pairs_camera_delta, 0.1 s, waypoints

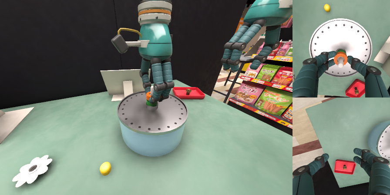R 268 -90 267, 0 86 50, -98 9 -16, 62, tips 0 -40 146, 12 39 147, -12 39 147. L 16 -11 259, 0 87 50, -44 -45 78, 25, tips 0 22 145, 12 -20 146, -12 -21 146. Base. Head -11 30. Camera 251, 0 -87 -50

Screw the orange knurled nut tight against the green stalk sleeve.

R: position x=+0 y=+0 z=+0 rotation rx=-0.1 ry=-0.6 rz=+0.1 grip=+1 thumb thumb_x=+0 thumb_y=+0 thumb_z=+0 index index_x=+0 index_y=+0 index_z=+0 middle middle_x=+0 middle_y=+1 middle_z=+0 | L: position x=+1 y=+1 z=-1 rotation rx=+0.0 ry=+24.2 rz=+14.0 grip=-14 thumb thumb_x=+0 thumb_y=-18 thumb_z=-7 index index_x=+0 index_y=+12 index_z=-3 middle middle_x=+0 middle_y=+13 middle_z=-5 | base forward=+0 left=+0 turn_left=+0.0 | head pan=+0.1 tilt=-0.1
